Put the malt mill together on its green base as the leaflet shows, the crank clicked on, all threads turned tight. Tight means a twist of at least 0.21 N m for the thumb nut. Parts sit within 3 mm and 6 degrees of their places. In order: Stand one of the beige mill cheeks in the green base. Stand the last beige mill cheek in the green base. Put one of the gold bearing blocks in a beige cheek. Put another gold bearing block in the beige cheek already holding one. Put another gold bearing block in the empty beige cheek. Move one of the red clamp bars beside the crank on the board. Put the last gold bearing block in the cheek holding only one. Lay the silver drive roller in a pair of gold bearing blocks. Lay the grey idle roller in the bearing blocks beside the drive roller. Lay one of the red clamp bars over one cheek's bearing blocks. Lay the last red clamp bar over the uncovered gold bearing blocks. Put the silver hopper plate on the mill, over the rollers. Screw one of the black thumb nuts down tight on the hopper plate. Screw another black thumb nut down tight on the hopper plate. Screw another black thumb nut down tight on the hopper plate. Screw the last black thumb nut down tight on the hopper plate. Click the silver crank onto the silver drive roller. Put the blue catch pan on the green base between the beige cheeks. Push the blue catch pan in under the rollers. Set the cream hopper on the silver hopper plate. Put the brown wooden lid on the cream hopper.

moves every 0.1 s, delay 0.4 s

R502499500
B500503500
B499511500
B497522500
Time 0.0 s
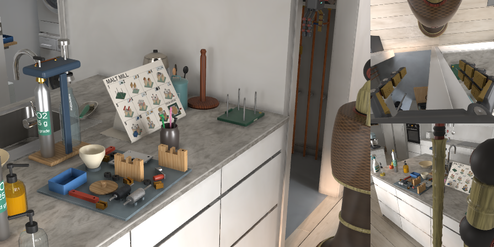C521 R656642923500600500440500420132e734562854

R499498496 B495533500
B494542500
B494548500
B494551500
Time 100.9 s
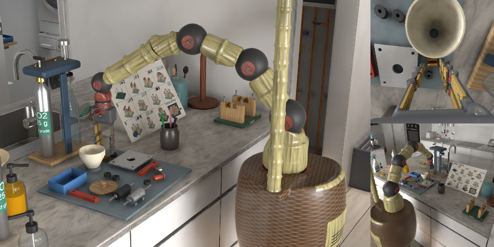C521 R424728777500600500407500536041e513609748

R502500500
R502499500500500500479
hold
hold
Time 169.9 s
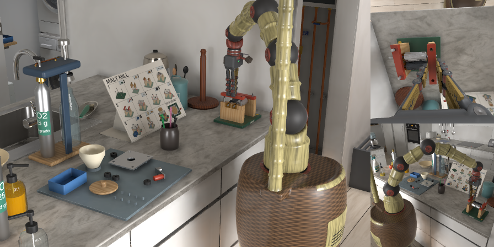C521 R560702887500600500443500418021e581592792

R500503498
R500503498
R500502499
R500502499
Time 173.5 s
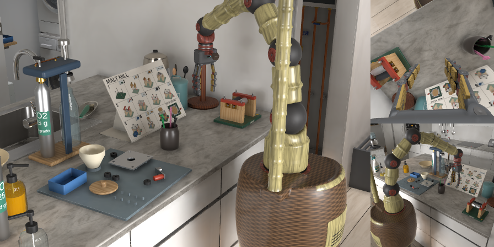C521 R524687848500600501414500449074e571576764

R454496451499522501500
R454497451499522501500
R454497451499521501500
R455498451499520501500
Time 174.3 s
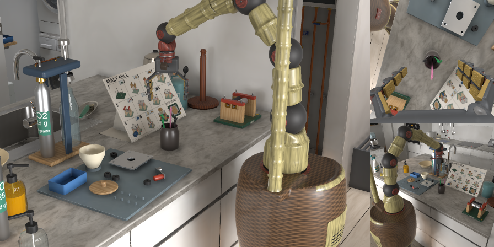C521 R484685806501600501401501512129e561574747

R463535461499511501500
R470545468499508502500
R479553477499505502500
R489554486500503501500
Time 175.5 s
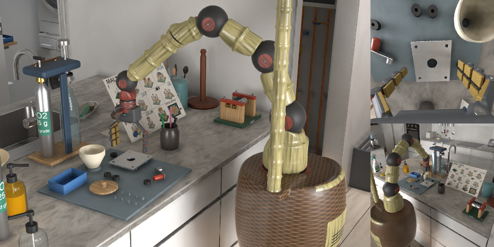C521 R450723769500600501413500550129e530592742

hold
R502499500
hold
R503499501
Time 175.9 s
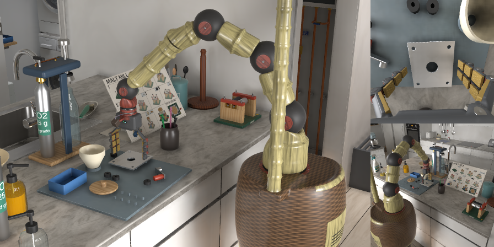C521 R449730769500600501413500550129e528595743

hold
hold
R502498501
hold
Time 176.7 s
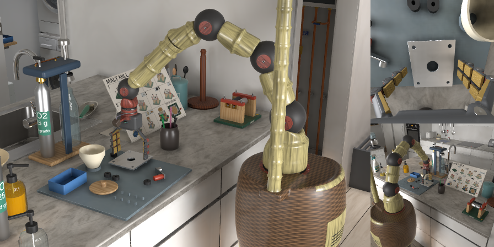C521 R450731770500600501413500550129e528595743

R502512501
R502506501
hold
hold
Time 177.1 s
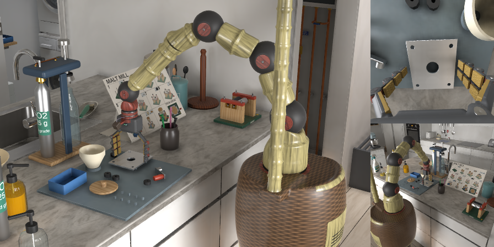C521 R450734770500600500413500550129e527596744

R501498500500500500483
hold
hold
hold
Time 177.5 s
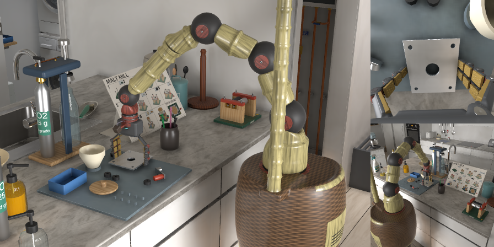C521 R450737770500600500413500550129e525598745

hold
hold
hold
hold
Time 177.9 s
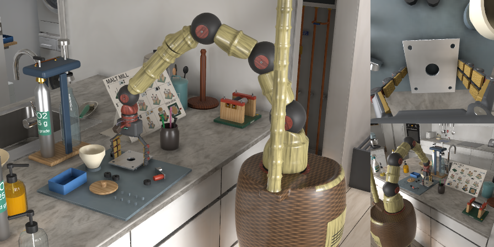C521 R450737770500600500413500550128e525598745

hold
hold
R502498500500500501490
R502493500
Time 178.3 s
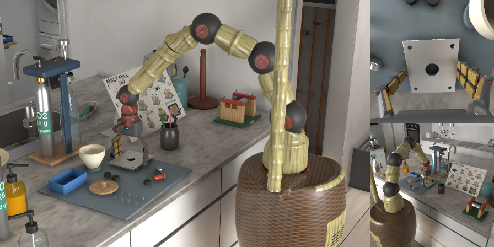C521 R450737770500600501413500550119e525598745

R502487500
R501481500
R501479500
R501482500
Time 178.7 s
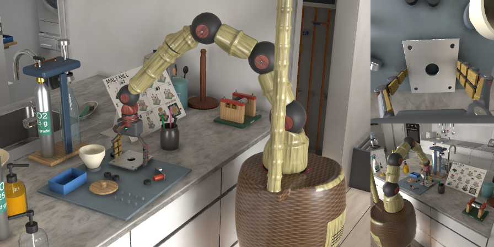C521 R450737770500600501413499550119e525598744

R500487500
R500492501
hold
R502497500
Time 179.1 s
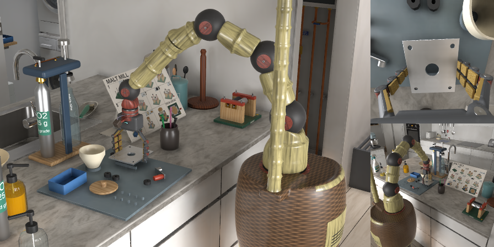C521 R451731770499600501413499550119e528595744

hold
hold
hold
hold
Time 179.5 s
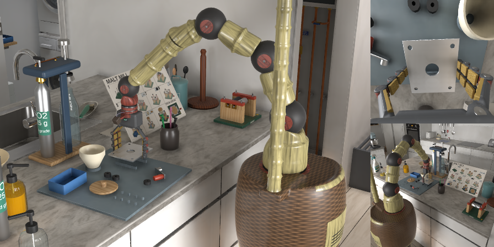C521 R450728771499600501413499550119e529594743

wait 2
R501486500
R501473500
R501458501
R503449502
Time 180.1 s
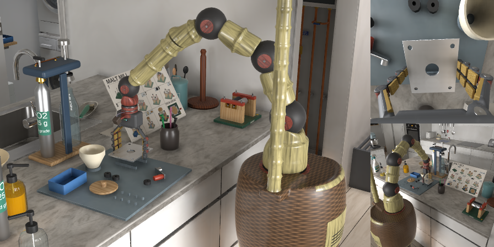C521 R450728770499600501413499550119e529594743

R507440507
R514438513
R522442523499501499500
R529450531
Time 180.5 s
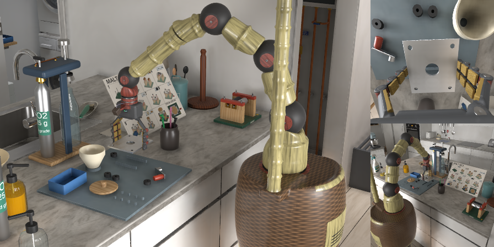C521 R450719770499600501413499550119e533589742

R536462539
R541474544
R544487547
R546496548501501499500
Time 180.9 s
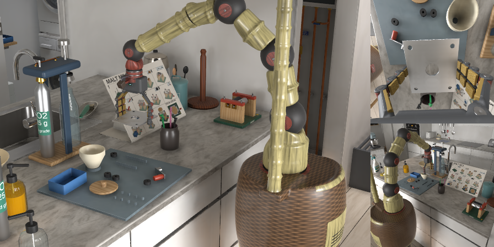C521 R457692777499600500414499550119e545580741

R547501549
R546501549501501499500
R546501549
R547501549501502500500
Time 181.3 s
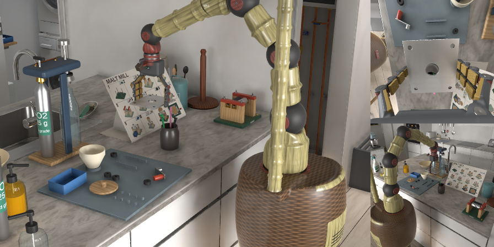C521 R474683796499600499414499550119e556575744

R547501549
R547501548500501499500
R546501548500501499500
R546502549501501499500
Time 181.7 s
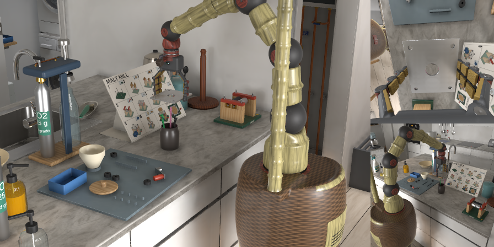C521 R492685817499600500414500552119e563574750

R546503549501501499500
R546503548501501499500
R546503548501501499500
R546504547501501499500
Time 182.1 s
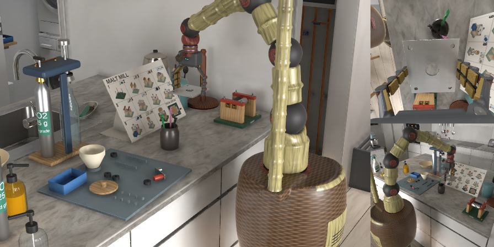C521 R511686837499600499415500553119e568575758

R545504547
R545504547501501500500
R545504548
R545504547501501499500
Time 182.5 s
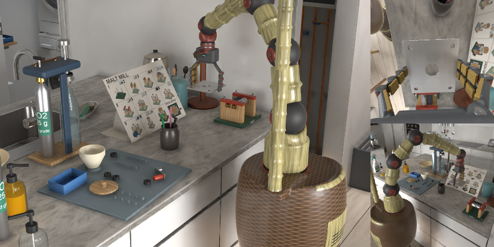C521 R530687858500600499416500554119e572579769

R544505545501501499500
R541507542
R534515534
R525522526502501499500
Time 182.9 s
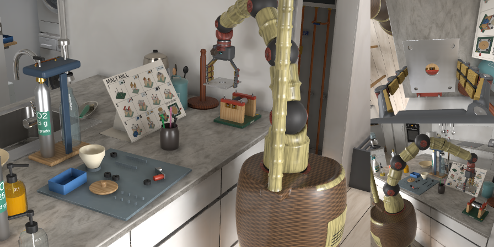C521 R549690879499600499417500555119e577585782

R515527514
R507526505
R503519500
R501512499
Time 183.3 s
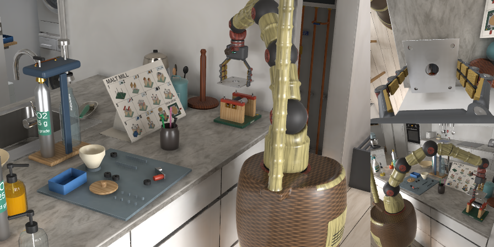C521 R565695896500600499417500556119e582594796

R500505499
hold
hold
hold
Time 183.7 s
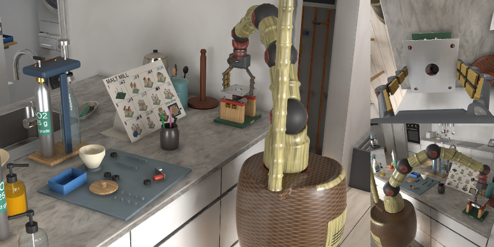C521 R568705899500600500418500557119e583600801

hold
hold
R500497497
hold
R499497497
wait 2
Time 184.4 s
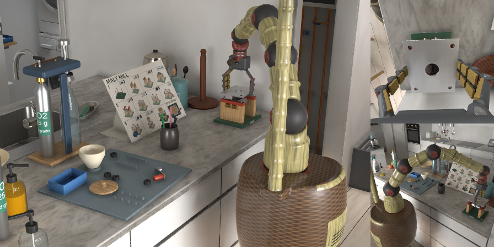C521 R568707899500600500418500557119e583600801

hold
R501499498
R501501498
R501503498
R501503499
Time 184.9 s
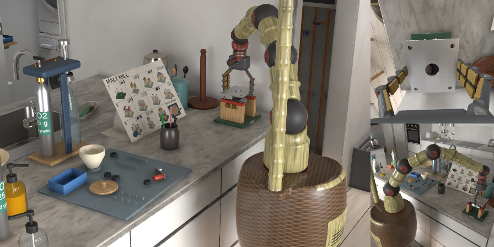C521 R567707899500600500418500557119e583600801

R500503498
R500502498
R500502498
R500503499
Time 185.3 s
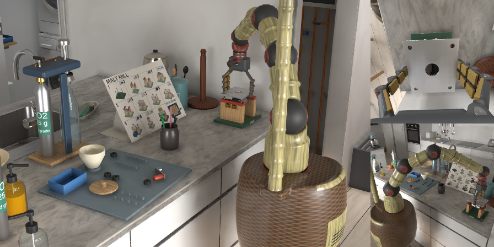C521 R567709899500600500418500557119e583601801

R500503499
R500502499
R500502498
R500497498
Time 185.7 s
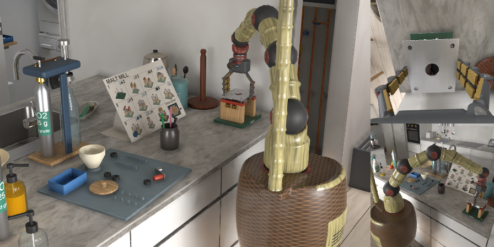C521 R568711898500600500418500557119e583601802

hold
hold
hold
hold
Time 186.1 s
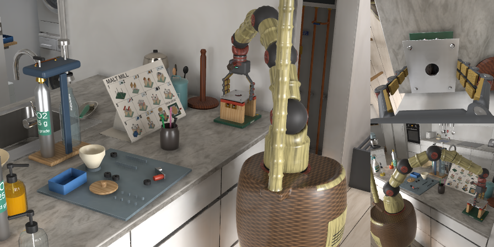C521 R568712898500600500418500557119e583602803

hold
hold
R500497499
hold
R499498499
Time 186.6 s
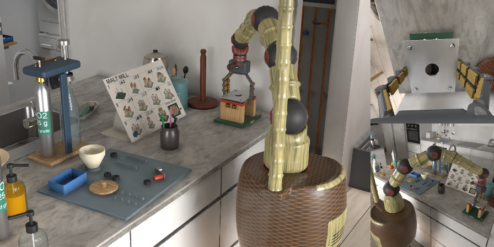C521 R568712899500600500418500557119e583602802

hold
R500498498
hold
hold
R501498498500500500500
R501498499
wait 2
R500497499
R499497499
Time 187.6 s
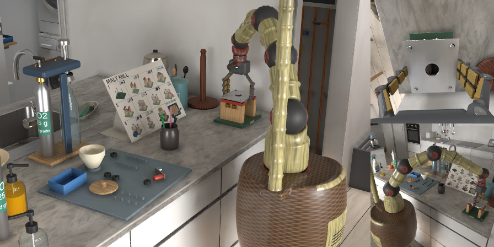C521 R568712898500600500418500557119e583602802

R499498499
R499500498
R500502498
hold
hold
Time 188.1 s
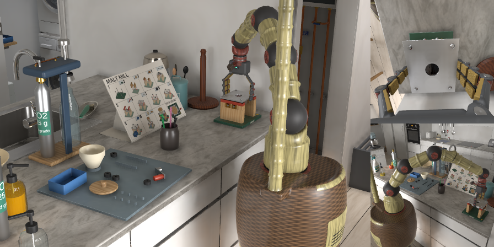C521 R568713899500600500417500556119e583602803

R500498499500500500511
hold
hold
hold
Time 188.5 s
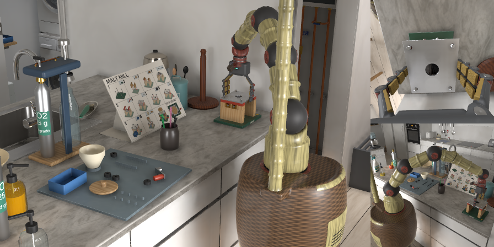C521 R568714899500600500417500556119e583603803

hold
hold
hold
R501490497
R500479498
